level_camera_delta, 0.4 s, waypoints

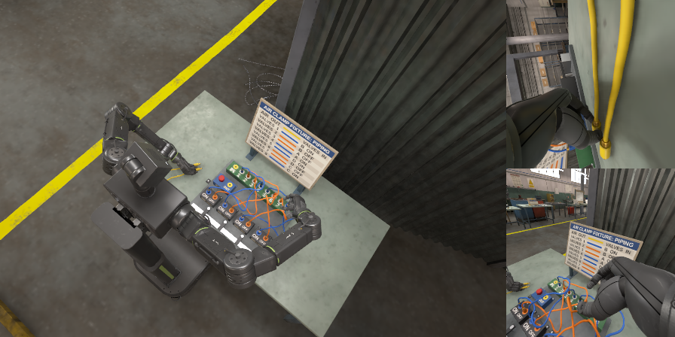R 246 1217 416, -53 82 23, 39 0 92, 14, tips 13 21 105, 13 58 105, 6 36 62, -8 33 56, -18 33 50. L -156 1651 740, 77 60 22, -28 1 96, 5, tips 13 -26 104, 13 -51 105, 5 -36 62, -8 -33 56, -18 -33 50. Base. Camera 1652, 9 90 42, 100 -10 0

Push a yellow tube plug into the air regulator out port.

R500500500500500500501t499499499i500499500m500500500r500500500l500500500 L500501500500500500495t502482493i503518492m500500498r500500498l501500499 B500500500
